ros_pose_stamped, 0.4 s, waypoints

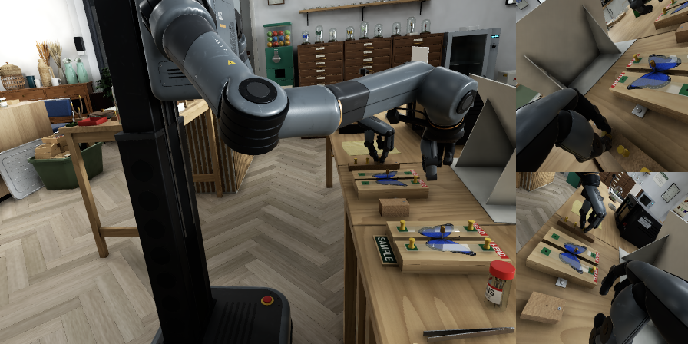R 580 -149 95, 1 0 -100, 34 94 0, 16, tips 17 24 108, 26 69 109, 6 43 74, -13 40 66. L 534 154 38, 6 -5 -100, -91 41 -8, 0, tips 16 -36 123, 24 -55 125, 6 -44 70, -13 -40 62. Base. Camera 323 -887 395, -16 92 -35, 99 13 -8
right_pose: {position: {x: 0.5802, y: -0.1488, z: 0.0949}, orientation: {x: 0.170, y: 0.985, z: -0.001, w: 0.004}}
right_gripper: {position: 0.0164}
right_thumb: {thumb_x: 0.0168, thumb_y: 0.0235, thumb_z: 0.1078}
right_index: {index_x: 0.0260, index_y: 0.0693, index_z: 0.1091}
right_middle: {middle_x: 0.0056, middle_y: 0.0435, middle_z: 0.0744}
right_ring: {ring_x: -0.0131, ring_y: 0.0402, ring_z: 0.0662}
left_pose: {position: {x: 0.5338, y: 0.1542, z: 0.0381}, orientation: {x: -0.542, y: 0.840, z: -0.038, w: 0.013}}
left_gripper: {position: 0.0000}
left_thumb: {thumb_x: 0.0161, thumb_y: -0.0363, thumb_z: 0.1231}
left_index: {index_x: 0.0242, index_y: -0.0547, index_z: 0.1251}
left_middle: {middle_x: 0.0056, middle_y: -0.0439, middle_z: 0.0697}
left_ring: {ring_x: -0.0132, ring_y: -0.0405, ring_z: 0.0619}
base: {forward: 0.0000, left: 0.0000, turn_left: 0.000}

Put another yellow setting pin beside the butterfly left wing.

right_pose: {position: {x: 0.5800, y: -0.1489, z: 0.0947}, orientation: {x: 0.170, y: 0.985, z: -0.001, w: 0.004}}
right_gripper: {position: 0.0166}
right_thumb: {thumb_x: 0.0168, thumb_y: 0.0236, thumb_z: 0.1078}
right_index: {index_x: 0.0262, index_y: 0.0693, index_z: 0.1091}
right_middle: {middle_x: 0.0056, middle_y: 0.0435, middle_z: 0.0743}
right_ring: {ring_x: -0.0133, ring_y: 0.0399, ring_z: 0.0663}
left_pose: {position: {x: 0.5341, y: 0.1533, z: 0.0649}, orientation: {x: -0.542, y: 0.839, z: -0.038, w: 0.013}}
left_gripper: {position: 0.0002}
left_thumb: {thumb_x: 0.0178, thumb_y: -0.0396, thumb_z: 0.1224}
left_index: {index_x: 0.0243, index_y: -0.0507, index_z: 0.1238}
left_ring: {ring_x: -0.0132, ring_y: -0.0415, ring_z: 0.0611}
